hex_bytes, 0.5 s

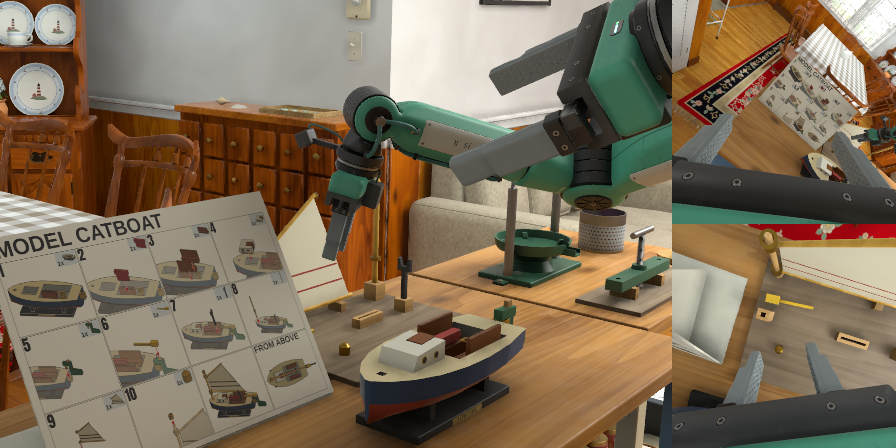R 4 357 1388, -24 97 6, 23 0 97, 48. L 111 77 668, -75 43 51, 33 -42 84, 110. Camera 527, 0 23 97, 100 -2 0

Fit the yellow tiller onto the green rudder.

A1A719C44731727BEA90B8027F6801800800800000
